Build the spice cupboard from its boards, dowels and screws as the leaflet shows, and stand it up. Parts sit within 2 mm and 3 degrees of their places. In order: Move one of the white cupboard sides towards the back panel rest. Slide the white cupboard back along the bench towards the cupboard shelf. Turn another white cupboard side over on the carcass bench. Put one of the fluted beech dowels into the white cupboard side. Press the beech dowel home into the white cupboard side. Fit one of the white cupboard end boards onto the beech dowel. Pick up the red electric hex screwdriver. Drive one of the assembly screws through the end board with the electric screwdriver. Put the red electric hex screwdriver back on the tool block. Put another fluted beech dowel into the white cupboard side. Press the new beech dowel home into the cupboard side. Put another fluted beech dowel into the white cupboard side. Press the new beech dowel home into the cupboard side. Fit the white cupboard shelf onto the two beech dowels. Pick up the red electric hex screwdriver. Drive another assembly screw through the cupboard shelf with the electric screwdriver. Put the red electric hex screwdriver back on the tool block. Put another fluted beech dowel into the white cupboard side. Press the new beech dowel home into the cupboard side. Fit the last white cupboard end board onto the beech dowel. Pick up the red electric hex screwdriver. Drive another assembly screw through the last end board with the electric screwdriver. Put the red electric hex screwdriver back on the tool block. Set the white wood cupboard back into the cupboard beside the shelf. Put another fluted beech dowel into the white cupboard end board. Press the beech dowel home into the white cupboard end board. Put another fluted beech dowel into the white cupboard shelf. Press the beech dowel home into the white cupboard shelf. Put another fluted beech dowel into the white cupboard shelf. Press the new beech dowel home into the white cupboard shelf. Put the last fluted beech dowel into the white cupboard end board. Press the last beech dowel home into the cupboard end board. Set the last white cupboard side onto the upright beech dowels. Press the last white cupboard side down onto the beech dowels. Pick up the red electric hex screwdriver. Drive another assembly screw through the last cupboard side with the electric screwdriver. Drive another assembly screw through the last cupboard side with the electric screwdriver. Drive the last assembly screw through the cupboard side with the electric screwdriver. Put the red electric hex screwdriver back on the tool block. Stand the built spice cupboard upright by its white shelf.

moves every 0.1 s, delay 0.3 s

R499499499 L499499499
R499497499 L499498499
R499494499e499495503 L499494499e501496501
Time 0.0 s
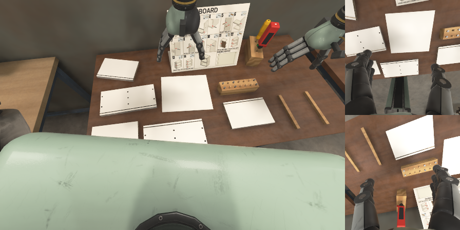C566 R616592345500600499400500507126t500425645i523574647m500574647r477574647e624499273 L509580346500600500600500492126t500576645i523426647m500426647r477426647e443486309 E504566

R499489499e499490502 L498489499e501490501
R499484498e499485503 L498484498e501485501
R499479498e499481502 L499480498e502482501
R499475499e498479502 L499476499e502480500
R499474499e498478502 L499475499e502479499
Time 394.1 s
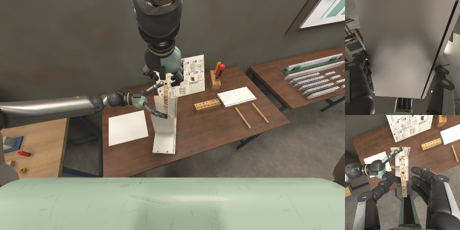C558 R495574338500592539600500502040t500470645i523528647m500528647r477527647e565484298 L493612347600501500500461592126t500583641i523421644m500421643r477421644e376569293 E500557

hold
L502499498
R502499498 L502499497
hold
hold
hold
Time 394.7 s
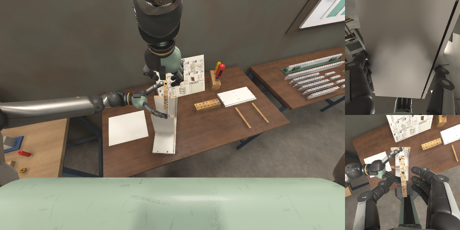C558 R495574338500592539600500502040t500470645i523528647m500528647r477527647e566484298 L493612347600501500500461592126t500583641i523421644m500421643r477421644e376569293 E500557

R502509502
R503519505499500501500
R503528509
R502532512
R501535513 Li500529508m500522507
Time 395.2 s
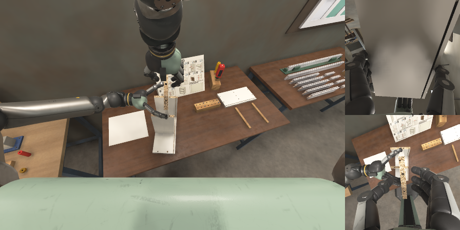C557 R496577339499592538600500502040t500470645i523528647m500528647r477527647e566485299 L493612347600501500500461592126t500583641i523421644m500421643r477421644e376569293 E500557

R501535513
R500533512e491518515
R501530510
R501522507
R501515505
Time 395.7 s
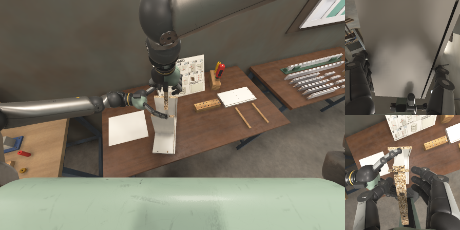C558 R496595346499593537600500502040t500470645i523528647m500528647r477527647e563495308 L493612347600501500500461592126t500583641i523421644m500421643r477421644e376569293 E500557

R502507502
hold
R501499498
hold
hold
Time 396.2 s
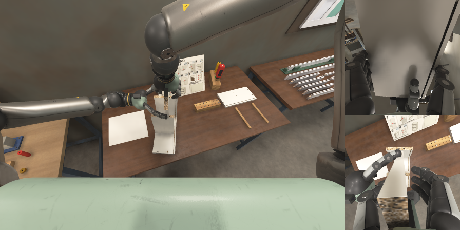C558 R496604350499593538600501502040t500470645i523528647m500528647r477527647e560501312 L493612347600501500500461592126t500583641i523421644m500421643r477421644e376569292 E500557

hold
hold
R501499498
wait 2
R501499499
hold
Rt500503500i500496500m500496500r500496500
Rt500505500i500495500m500495500r500495500
Ri500495500m500495500r500495500
Rt500505500i500495500m500495500r500495500
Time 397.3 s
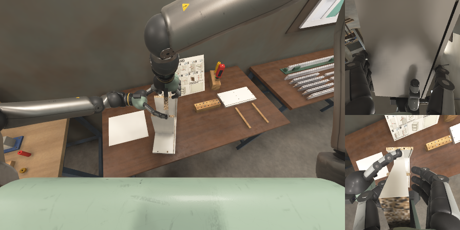C558 R495604350499593538600501502040t500470645i523528647m500528647r477527647e560501313 L493612347600501500500461592126t500583641i523421644m500421643r477421644e376569293 E500557

Rt500505500i500495500m500495500r500495500
Rt500505500i500495500m500495500r500495500
Rt500505500i500495500m500495500r500495500
Rt500505500i500495500m500495500r500495500
Rt500505500i500495500m500495500r500495500
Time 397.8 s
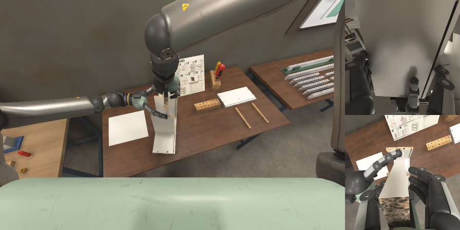C558 R495604350499593538600501502027t500476645i523521647m500521647r477521647e560501313 L493612347600501500500461592126t500583641i523421644m500421643r477421644e376569293 E500557

Rt500505500i500495500m500495500r500494500
Rt500505500i500494500m500495500r500494500
Rt500499500i500494500m500499500r500499500
Rt500515494i500492497m500492497r500492497
Rt500530483i500485492m500484492r500484492
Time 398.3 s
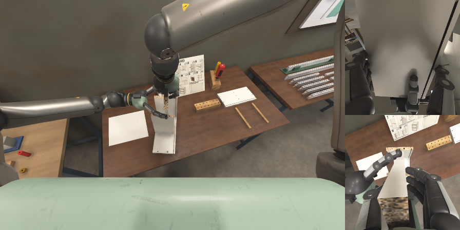C558 R496604350499593538600501502014t500482645i523514647m500514647r477514647e560501313 L493612347600501500500461592126t500583641i523421644m500421643r477421644e376569293 E500557

Rt500540473i500479488m500478489r500477488
Rt500538474
Ri500478489m500478489
Rr500477489
hold
hold
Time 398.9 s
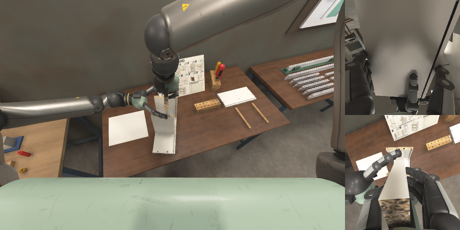C558 R496604350499593538600500502009t500485644i523512646m500512646r477512647e560501313 L493612347600501500500461592126t500583641i523421644m500421643r477421644e376569293 E500557

Lt500475509i500514505m500511504r500515505
Lt500499500i500500501m500500501r500500501
Lt500501500i500499500m500499500r500499500
Lt500501500m500500499
Lt500500499i500501499m500500499r500500499
Lt500500499i500500499
Lt500503497i500496496m500495496r500496496
L501500499t500508494i500492494m500490493r500491493
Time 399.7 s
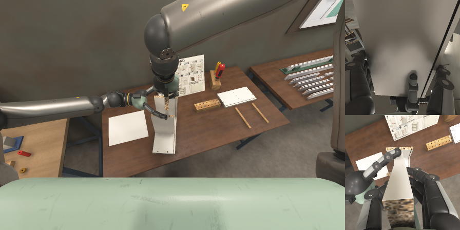C558 R496605350499593538600500502009t500485644i523512646m500512646r477512647e560501313 L493612347600501500500461592126t500586640i523418643m500418642r477418643e376569293 E500557

Lt500510492i500489492m500486491r500488491
Lt500510492i500488492m500486491r500487492
Li500492495r500492495
Lt500504497i500497498m500496498r500497498
Lt500501499m500498499r500501500
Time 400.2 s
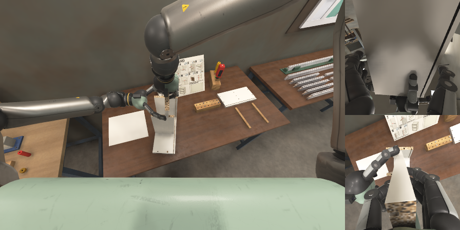C558 R495605350499593538600501502009t500485644i523512646m500512646r477512647e560501313 L493612347600501500500461592126t500591635i523411637m500410636r477411637e376569293 E500557

Lm500501500
Lm500503502
hold
R501498498
L496499498
L486499498r500498499
R501499495499504501500 L474498498
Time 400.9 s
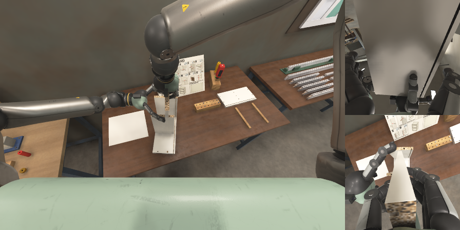C558 R495605350499593538600501502009t500485644i523512646m500512646r477512647e560501313 L493612347600501500500461592126t500596630i523406633m500404633r477406634e376569293 E500557

R500502490497510504500 L465498499500500501500
R500505484495518507500 L458500499498498506500
R501507479493524509500 L456502498494496515500
R501508476493528509500 L458502497492494523500
R501508475492530509500 L462503497490492527500
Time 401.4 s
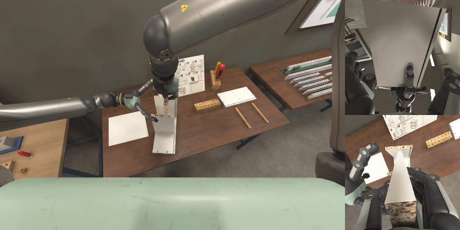C558 R495605348499593536600503495009t500485644i523512646m500512646r477512647e560502313 L482612347600501500500461592126t500596630i523406633m500405633r477405633e372567287 E500557

R500508475492530508500e499511506 L463504498489490528500
R500508476492530507500t500536476r500476488e499510505 L463505498490488529500
R499509476492530506500 L463505498491487529500e495479487
R500509476493530506500 L463505498491487529500
R500509476493530505500 L464505499491486528500
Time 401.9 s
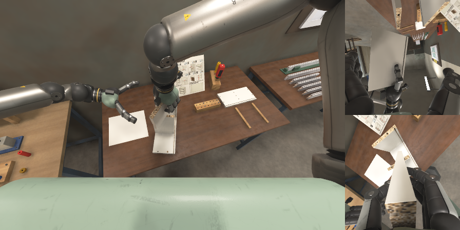C558 R495610336500597524582514444009t500485644i523512646m500512646r477512647e562508317 L459615347591541511499476597126t500596630i523406633m500405633r477405633e362552272 E500557

R500510476492531504500 L464505499492484529500
R500515476492531503500 L465505498494484529500
R500524476493530502500 L465506498495483528500
R500536479494526502500 L465506499497482528500
R501548485495519501500e493536510 L466506500498483527500e514482528
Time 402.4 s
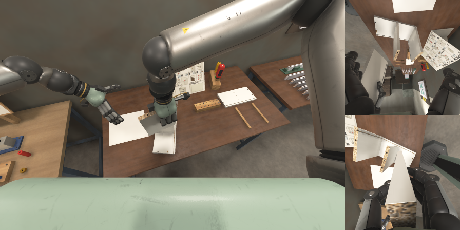C558 R494617323500599510536509407009t500485644i523512646m500512646r477512647e562515321 L437619347553582520481488597126t500596630i523406633m500405633r477405633e361544268 E500557

R501555491497511501500e491538509 L471505500499485523500
R501556497499504501500e491539507 L480503500500489517500
R501553499e490538504 L489501499500494511500
R502547499501500500500
R501536498
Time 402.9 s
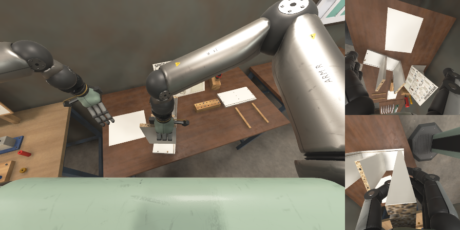C558 R494639314501600500496500400009t500485644i523512646m500512646r477512647e558533326 L417624346503597524459479589126t500596630i523406633m500405633r477405633e366536278 E500557

R501523498
R501512499
hold
hold
R501498499 L501499499
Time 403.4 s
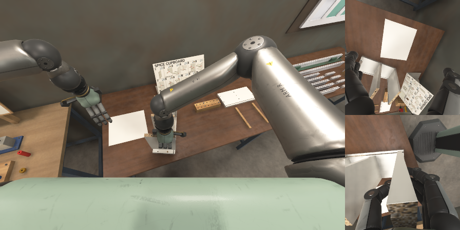C558 R494662314501600500495500400009t500485644i523512646m500512646r477512647e554549327 L413624346492597524456475586126t500596630i523406633m500405633r477405633e368534281 E500557

hold
hold
hold
R501497498 L501499498
hold
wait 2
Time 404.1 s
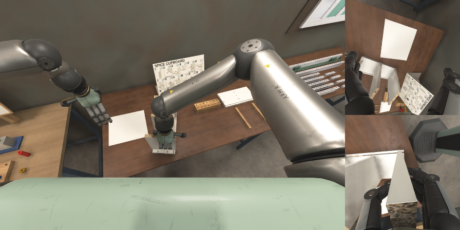C558 R494664314501600500495500400009t500485644i523512646m500512646r477512647e553550327 L413624346492597524456475586126t500596630i523406633m500405633r477405633e368534281 E500557

R501503499499500502500
R502508499498500503500t500536477r500475487
R503510499497500503500 L501499499
R503508499497500503500
R502505499
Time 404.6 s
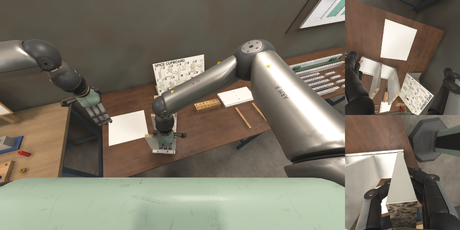C558 R494665314499600499495499400009t500485644i523512646m500512646r477512647e554551327 L413624346492597524456475586126t500596630i523406633m500405633r477405633e368534281 E500557

hold
hold
hold
R501498498500500500500
R501499498499501499500
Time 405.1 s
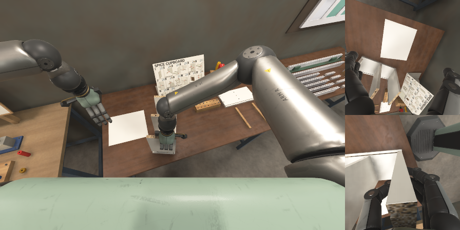C558 R494668314497600496495495400009t500485644i523512646m500512646r477512647e557554327 L413624346492597524456475586126t500596630i523406633m500405633r477405633e367534281 E500557

hold
hold
hold
R501500499
R501503499
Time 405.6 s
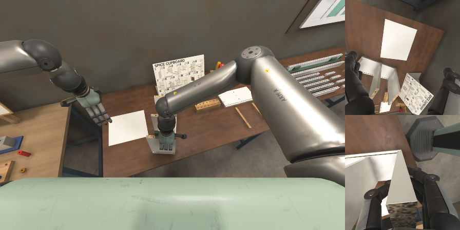C558 R494669313498600495494495400009t500485644i523512646m500512646r477512647e556555327 L413624346492597524456475586126t500596630i523406633m500405633r477405633e368534281 E500557

R501504499
R501504499500500500500
R501502499
hold
hold
hold
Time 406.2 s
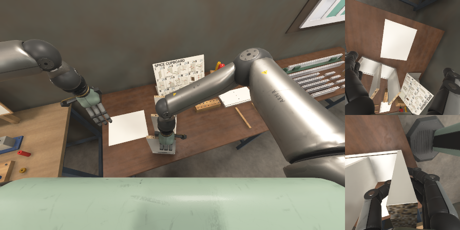C558 R494671313498600495494495400009t500485644i523512646m500512646r477512647e556556327 L413624346492597524456475586126t500596630i523406633m500405633r477405633e368534281 E500557

R501501499
R501505499
R501508499
R501509499
R502511499
R502512499
R501513499t500537476r500477489
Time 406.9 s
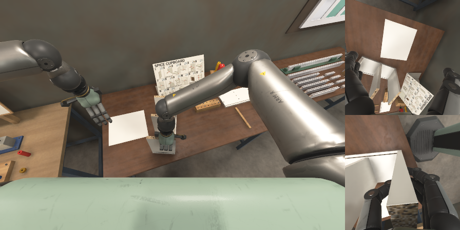C557 R494672314498600495494494400009t500485644i523512646m500512646r477512647e555557327 L413624347492597524456475586126t500596630i523406633m500405633r477405633e368535281 E500557

R501514499
R502514499
R502514499
R502514498
R502515498
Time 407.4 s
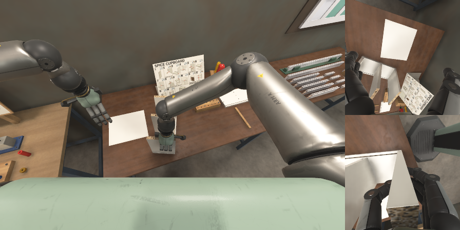C557 R494674314498600495494495400009t500486643i523512646m500512646r477512647e555559328 L413624347492597524456475586126t500596630i523406633m500405633r477405633e367535282 E500557

R502515499e496506499
Re496506499
hold
hold
R501509498t500520490i500488496m500488496r500488495
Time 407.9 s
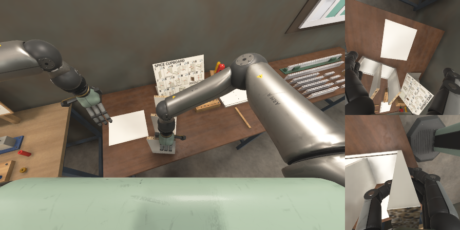C557 R494675315498600495494495400009t500486643i523513646m500513646r477513647e554559328 L413624347492597524456475586126t500596630i523406633m500405633r477405633e367535282 E500557

R501505498t500499500i500499500m500499500r500499500
R501501499i500501500m500501500r500501500
R501498499501500500500
R500497499t500501500i500501500m500501500r500501500
Rt500500499
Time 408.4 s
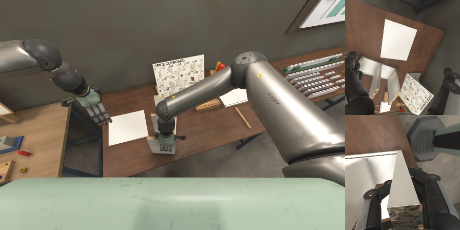C557 R494674314498600494494494400012t500484643i523513646m500513646r477514647e554558327 L413624347492597524456475586126t500596630i523406633m500405633r477405633e368535282 E500557

Rt500496500i500504500m500504500r500504500
Rt500489500i500510499m500510499r500511499
Rt500484501i500513500m500513500r500513499
Rt500489501i500510500m500510500
Rt500495501r500505500
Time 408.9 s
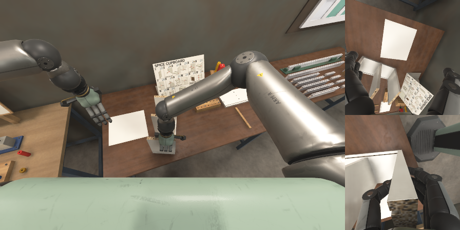C558 R494674314498600495494495400017t500482643i523517646m500517646r477517647e554558327 L413624346492597524456475586126t500596630i523406633m500405633r477405633e368534281 E500557

hold
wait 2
R502500499
R502501499
hold
hold
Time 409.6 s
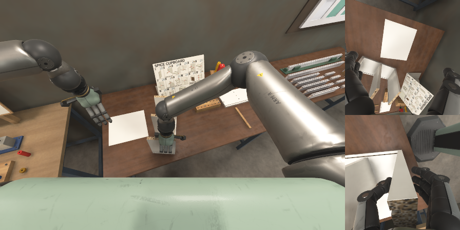C558 R494674314498600495494495400040t500471645i523528646m500528646r477528646e554558327 L413624346492597524456475586126t500596630i523406633m500405633r477405633e368534281 E500557

hold
R501490498
R501479498
R501469499
R501461499
R501457499
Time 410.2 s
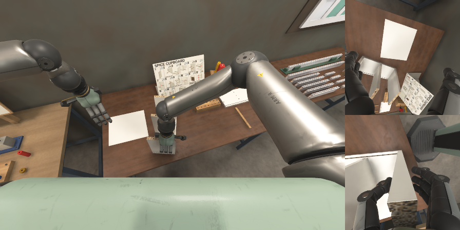C558 R494673313498600495494495400040t500471645i523528646m500528646r477528646e555557327 L413624346492597524456475586126t500596630i523406633m500405633r477405633e368534281 E500557

R501456498e505469499
R501457498
R501460499
R501469499
R501478499
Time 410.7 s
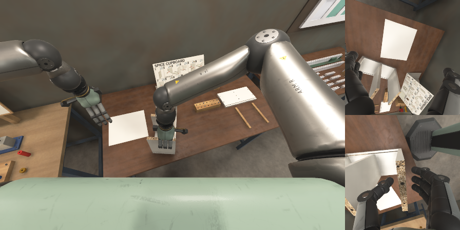C558 R494652314498600495494495400040t500471645i523528646m500528646r477528646e559543327 L413624346492597524456475586126t500596630i523406633m500405633r477405633e368535281 E500557

R501488498
R501496499
hold
hold
hold
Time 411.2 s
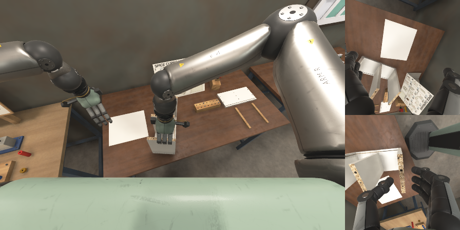C558 R494638314498600495494495400040t500471645i523528646m500528646r477528646e561534326 L413624346492597524456475586126t500596630i523406633m500405633r477405633e368535281 E500557

Lt500497502i500502502m500503502r500503502
Lt500491508i500509507m500510507r500510507
Lt500484512i500516511m500517511r500517511
Lt500482512i500518511m500518511r500518511
Lt500485509m500514508r500514508
Li500508504
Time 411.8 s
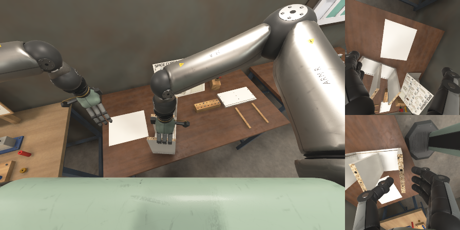C558 R494638314498600495494495400040t500471645i523528646m500528646r477528646e561534326 L413624346492597524456475586126t500593634i523410637m500410637r477410636e368535281 E500557

hold
Lr500501501
Lt500497501i500503501m500502501r500503501
L501498499t500494500i500506500m500505500r500506500
L501496499t500491500i500509500m500509500r500510500
Lt500490500i500510500m500511500r500511500
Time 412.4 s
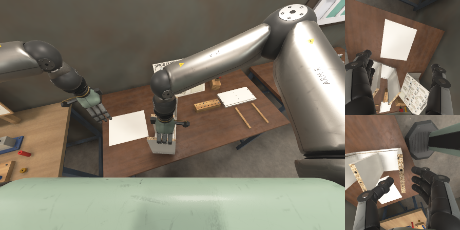C558 R494638314498600495494495400040t500471645i523528646m500528646r477528646e561534326 L413624346492597524456475586126t500576645i523426646m500426647r477426646e368535281 E500557

Lt500490500i500510500m500511500r500511500
Lt500492500i500511500m500510500r500510500
Lt500493500i500511500m500511500r500511500
Lt500494500i500511500m500510500r500511500
Lt500493500i500511500m500511500r500511500 B501499500
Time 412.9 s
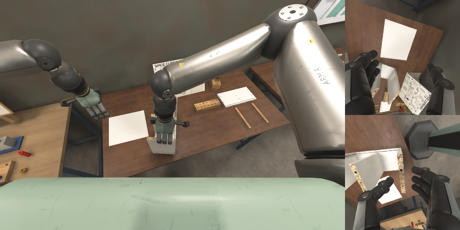C558 R494638314498600495494495400040t500471645i523528646m500528646r477528646e561534326 L413624347492597524456475586106t500564645i523439647m500440647r477441647e368534281 E500557

Lt500492500i500512500m500511500r500511500 B503495500
Lt500492500i500505500m500510500r500505500 B507489500
Lt500491500i500505500m500504500r500505500 B512483500
Lt500490500i500504500m500503500r500503500 B516477500
Lt500490500r500503500 B520472500
